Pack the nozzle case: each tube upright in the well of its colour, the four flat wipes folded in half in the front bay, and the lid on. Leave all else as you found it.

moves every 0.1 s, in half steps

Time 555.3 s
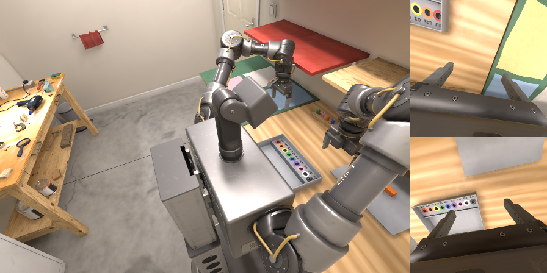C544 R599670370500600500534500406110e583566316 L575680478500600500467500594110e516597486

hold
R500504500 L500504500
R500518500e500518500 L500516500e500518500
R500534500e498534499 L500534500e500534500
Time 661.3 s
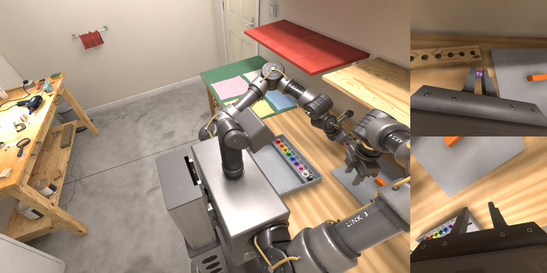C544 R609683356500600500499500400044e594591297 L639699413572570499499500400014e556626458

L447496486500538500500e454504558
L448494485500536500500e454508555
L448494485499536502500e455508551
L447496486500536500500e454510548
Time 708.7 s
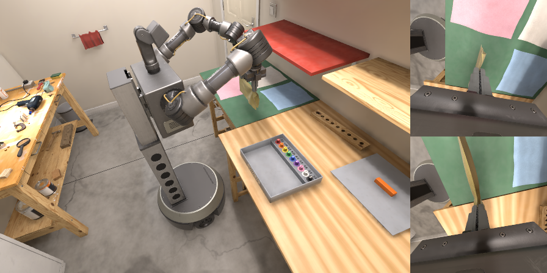C544 R545672503500600500596500529002e535586443 L533672543500600500596500529002e477587569

hold
hold
B500500499
B500500493
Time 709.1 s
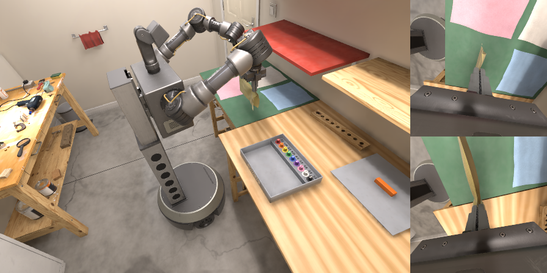C544 R545672503500600500596500529002e535586443 L533672543500600500596500529002e478587569

B500500483
B500500472
R502500494 B500500461
L501500496 B500500452
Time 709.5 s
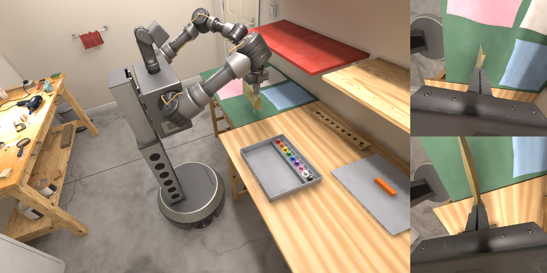C544 R547672492500600500598500522002e532586434 L538672534500600500598500522002e485587564

B500500444
B500500437
L500498500 B500500430
R500500497 L500498497 B500500426
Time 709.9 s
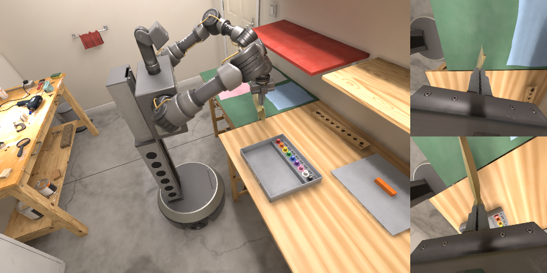C544 R548672466500600500600500503002e523586412 L547672509500600500600500504002e500587548

B500500423
B500500420
R498498499 L498500499500502500500 B500500421
B500500421
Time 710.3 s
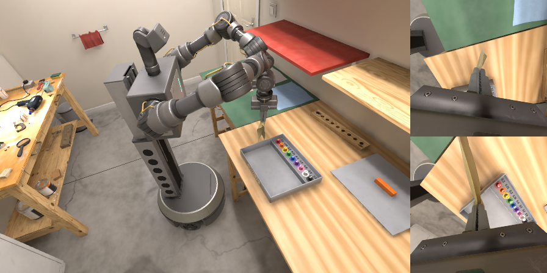C544 R543672434500600500598500480002e506586387 L552672475500600500598500479002e516587525

B500500423
B500500427
B500500433
L500498503 B500500438
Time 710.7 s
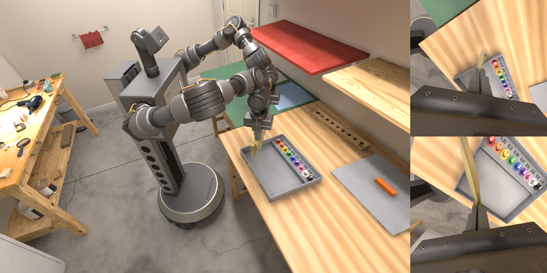C544 R533672408500600500592500461002e484586368 L549672447500600500592500460002e525587500

B500500445
R500500503 B500500455
L500500503 B500500464
L502500504 B500500474
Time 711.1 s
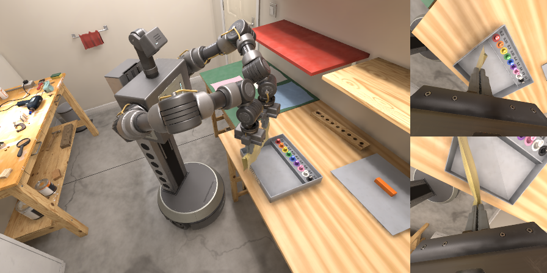C544 R521672389500600500584500446002e469586358 L543672425500600500584500446002e527587484

L502500504 B500500485
R502498504 L502500504500498500500
hold
hold
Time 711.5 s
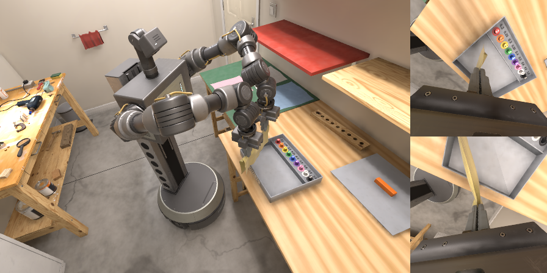C544 R519672387500600500583500444002e466586357 L542672422500600500583500444002e528587481

hold
hold
hold
hold
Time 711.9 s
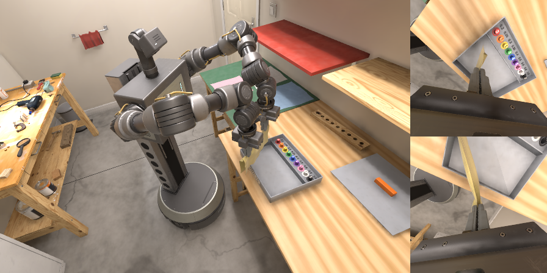C544 R519672387500600500583500444002e466586357 L542672422500600500583500444002e528587481

hold
hold
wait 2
R503500500500498500500 L502500501500498500500
R510500497498494499500 L502500501498494499500
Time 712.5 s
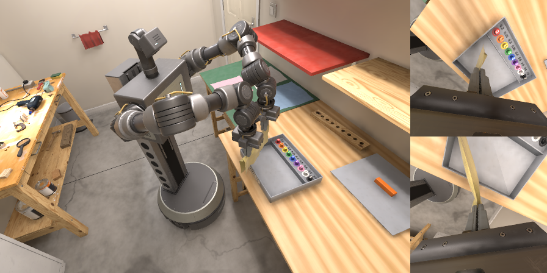C544 R519672387500600500583500445002e466586358 L543672422500600500583500445002e528587481

R517498495498490496500 L503498502498490496500
R523498493497486495500 L506498505497486495500
R530498491497482495500 L508498503497482495500
R536498490495478493500 L508498503497480495500
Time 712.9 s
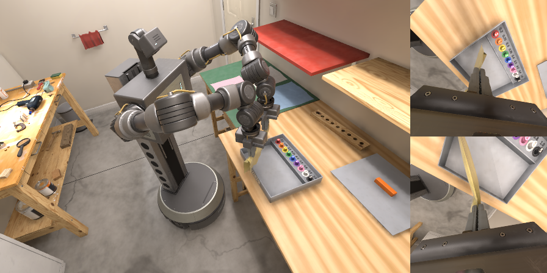C544 R523672385503600498587497452002e468585360 L544672422503600498588497452002e529587483

R537498489496478492500 L508498503498478493500
R537498489496478492500 L508498503496478492500
R536498490498478493500 L506498502496478492500
R537498491499478492500 L506498502498478493500
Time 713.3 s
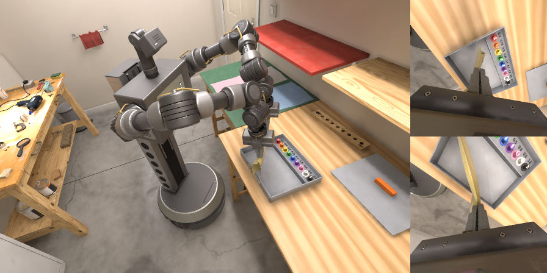C544 R532671383509600497594491469002e470586362 L545671423509600497594490469002e530588485

R539498493497478490500 L507498501499478492500
R539498493497478490500 L506498499499478492500e489488494
R539498493499478492500 L506496499499478492500e483480492
R536498493499478492500 L506496499499478492500
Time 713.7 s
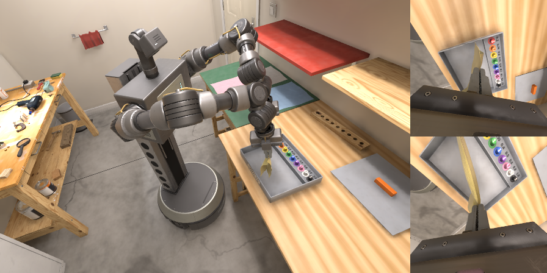C544 R540671381515599498598484485002e471587364 L547671423515599498598485484002e528586484

R538496494499478492500 L504498498499478492500
R539498496499478492500 L507498498499478492500
R539500496499478492500 L507498498501478493500
R538498497499478492500 L505498497501478493500e482490481
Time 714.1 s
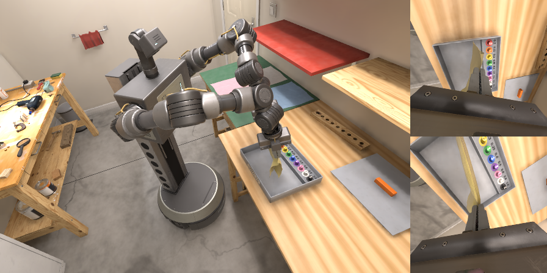C544 R547671380521598500598479499002e473589366 L548670423521598500598479499002e527586481

R538496497499478492500 L505498494499478492500e476484476
R538496497500478490500 L505498494500478490500e479490475
R537498499502478491500 L505498494502478491500e484502475
R537500499502480491500 L508498493501478493500e486504473
